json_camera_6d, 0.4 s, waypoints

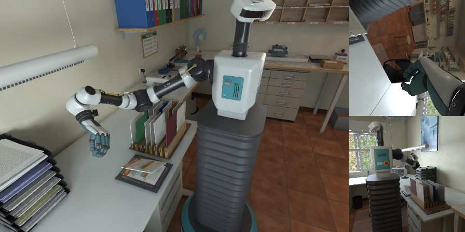R -310 152 783, -8 100 -6, 98 6 -18, 14, tips 15 33 124, 21 61 125, 4 61 125, -12 61 121, -28 64 109. Base. Camera 864, -4 -86 -51
{"arm": {"position": [-0.310, 0.152, 0.783], "rotation": [0.177, 0.077, 0.981, 0.981, 0.063, -0.182], "gripper": 0.014, "thumb": [0.015, 0.033, 0.124], "index": [0.021, 0.061, 0.125], "middle": [0.004, 0.061, 0.125], "ring": [-0.012, 0.061, 0.121], "little": [-0.028, 0.064, 0.109]}, "base": [0.000, 0.000, 0.000]}

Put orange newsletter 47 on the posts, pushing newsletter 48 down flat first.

{"arm": {"position": [-0.311, 0.153, 0.782], "rotation": [0.178, 0.075, 0.981, 0.981, 0.062, -0.183], "gripper": 0.014, "thumb": [0.015, 0.033, 0.124], "index": [0.021, 0.061, 0.125], "middle": [0.004, 0.061, 0.125], "ring": [-0.012, 0.062, 0.121], "little": [-0.027, 0.063, 0.110]}, "base": [-0.121, 0.019, -0.032]}
